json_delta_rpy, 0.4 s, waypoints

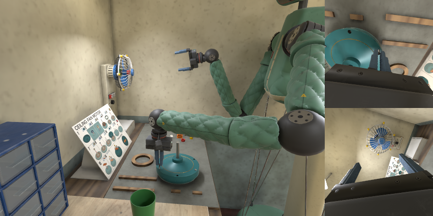R 701 1 1346, 98 11 -17, -10 -42 -90, 110. L 659 519 921, 0 0 -100, 100 8 0, 8. Base. Camera 401 1270 1403, 30 -92 -27, -95 -31 0

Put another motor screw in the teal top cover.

{"right": {"position": {"x": 0.2, "y": -0.1, "z": -0.1}}, "left": {"position": {"x": -0.1, "y": -0.3, "z": -14.5}, "grip": 0.00}, "base": {"forward": 0.0, "left": -0.1, "turn_left": 0.0}}
